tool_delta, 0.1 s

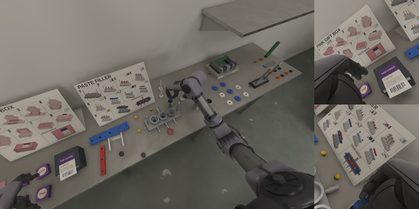R 88 625 451, -3 100 -1, -85 -2 53, 4, tips 14 36 124, 21 55 126, 5 54 125, -12 43 56, -28 40 50. L -455 560 -34, 0 100 0, 56 0 -83, 96, tips 15 12 123, 26 -105 124, 5 -106 125, -16 -106 122, -40 -102 103. Base. Head -34 58. Camera 776, 0 85 53, 100 0 0

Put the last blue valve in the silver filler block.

R529477506500502472496t502516494i499490496m500493496r500500500l500499500 L500500500500500500500
